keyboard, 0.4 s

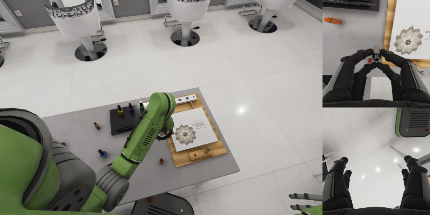R 571 683 8, 0 100 0, -96 0 27, 126, tips 18 -74 147, 18 74 147, -18 74 147, -18 -74 147. L 5 685 304, 1 100 0, 96 -1 27, 13, tips 19 15 146, 18 -14 146, -18 -4 146, -18 7 146. Base. Head 16 56. Camera 832, 0 83 56, 100 0 0

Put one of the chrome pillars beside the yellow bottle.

L> a85 f1 w39 q16 x13
